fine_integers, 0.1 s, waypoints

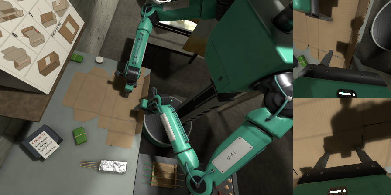R 501 -93 15, 1 0 -100, -28 -96 0, 90. L 449 82 73, 35 -10 -93, -89 27 -36, 61. Base. Camera 635 343 876, -26 -38 -88, -96 15 23
50129,-9258,1482,31078,-4490,189,8981,44932,8151,7279,-17221,23142,-4345,6107,0,0,0

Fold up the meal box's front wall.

49536,-9180,286,31097,-4262,-25,9000,47814,6851,7738,-17251,23173,-4255,6012,-9,34,6
